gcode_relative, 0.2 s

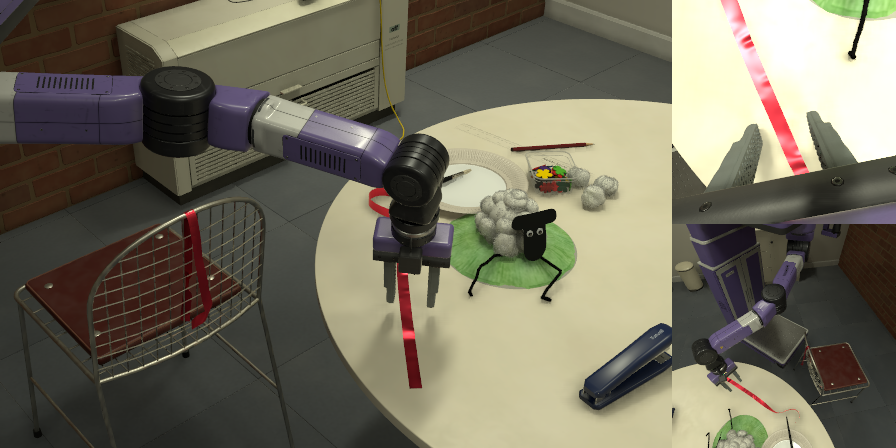R 399 -702 780, 21 -1 -98, -11 -99 -1, 50. Camera -723 -671 1684, 82 6 -57, 7 -100 0

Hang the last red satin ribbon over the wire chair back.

G91 G1 X-0.7 Y-0.5 Z-9.3
